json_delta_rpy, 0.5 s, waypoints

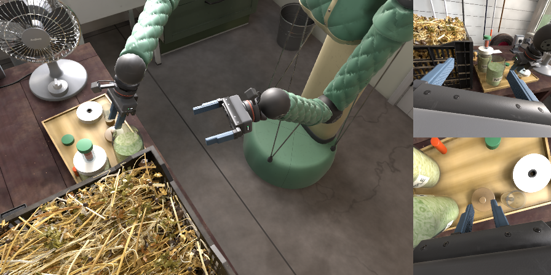R 955 41 868, 37 4 -93, 9 -100 0, 35. L 758 270 1022, 98 -14 -13, -16 -98 -14, 110. Base. Camera 1039 751 1771, -30 -48 -82, -90 44 6

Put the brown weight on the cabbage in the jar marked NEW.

{"right": {"position": {"x": 13.4, "y": 1.1, "z": -44.5}, "rotation": {"roll": -0.1, "pitch": -0.1, "yaw": 0.0}}, "left": {"position": {"x": 0.6, "y": 0.1, "z": -0.4}}, "base": {"forward": -0.2, "left": 0.0, "turn_left": 0.0}}
